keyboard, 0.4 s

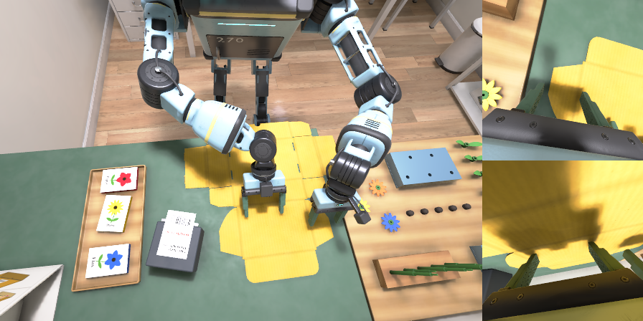R 93 689 147, 7 76 -65, 99 0 11, 95. L 268 677 118, 0 92 -39, -99 -5 -11, 70. Base. Camera 707, 3 91 41, 100 -4 0

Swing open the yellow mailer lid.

R> x1 L> a14 f13 s4
